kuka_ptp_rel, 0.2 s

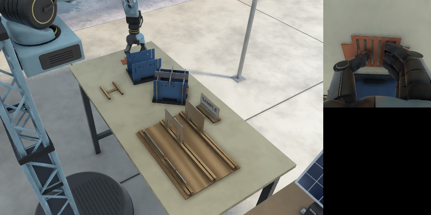R joints -28 88 14 61 -25 33 63, 692 458 874, 0 0 -100, 97 -22 0, 34, tips 0 -30 175, 30 27 178, 0 27 178, -30 27 178. Torso joints 898. Camera -106 -1020 1940, 41 61 -67, 83 -56 0

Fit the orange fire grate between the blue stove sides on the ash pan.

PTP_REL {A1 0.02, A2 -0.28, A3 -0.05, A4 0.40, A5 0.01, A6 -0.15, A7 0.06}
GRIP(34.3)
SET_thumb({thumb_x 0.0, thumb_y 0.2, thumb_z 1.0})
